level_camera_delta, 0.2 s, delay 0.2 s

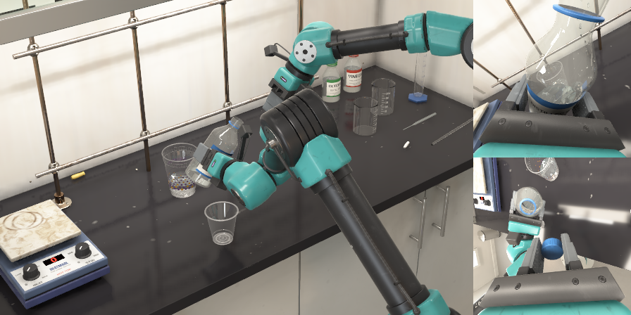R 65 842 1655, -50 87 0, 56 32 76, 32. L -89 961 1637, -48 9 87, 72 60 34, 69. Camera 1123, -2 51 86, 100 3 0

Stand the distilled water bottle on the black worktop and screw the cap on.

R495508500500500500492 L567516515511512489494
